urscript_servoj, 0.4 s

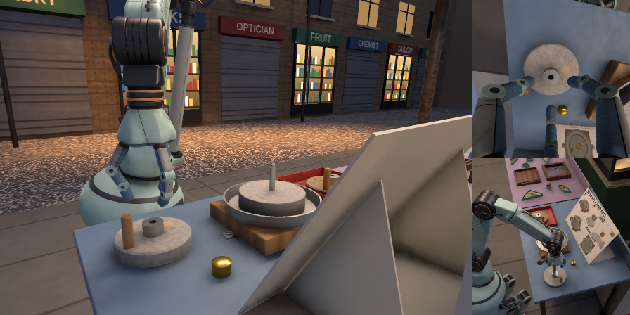R joints 53 7 112 11 54 -97, 248 -323 929, 0 0 -100, 78 62 0, 61, tips 0 -39 147, 33 19 146, -34 19 147. Torso joints 158. Base. Camera 593 -703 1118, -41 88 -24, 90 43 1
servoj([0.9207, 0.1292, 1.9570, 0.1946, 0.9430, -1.7005])
rq_move(145)
set_thumb([0.000, -0.039, 0.147])
set_index([0.033, 0.019, 0.146])
set_middle([-0.034, 0.019, 0.147])
set_torso([0.158])
set_base([0.000, 0.000, 0.0000])

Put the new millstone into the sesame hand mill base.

servoj([0.9150, 0.1611, 1.9886, 0.2039, 0.8802, -1.7107])
rq_move(163)
set_thumb([0.000, -0.034, 0.147])
set_index([0.029, 0.017, 0.146])
set_middle([-0.029, 0.016, 0.147])
